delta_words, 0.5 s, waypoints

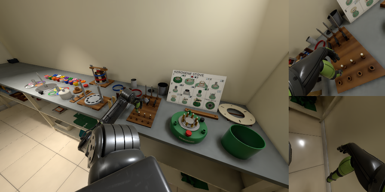R 319 926 -304, -1 97 -22, 88 12 46, 96, tips 15 -12 123, 21 106 124, 4 106 125, -13 107 122, -28 104 102. L -43 501 540, 0 100 1, -32 1 -95, 34, tips 15 -23 125, 24 -71 125, 6 -71 125, -10 -40 66, -22 -39 60. Base. Head 66 35. Camera 1437, 0 57 82, 100 0 0

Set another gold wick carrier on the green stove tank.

R right 0 tipaway 0t500500500i500500500r500500500 L down 3 tipaway 0 open 1t500500500i500500500m500499500r500500499l500500500 B500500500
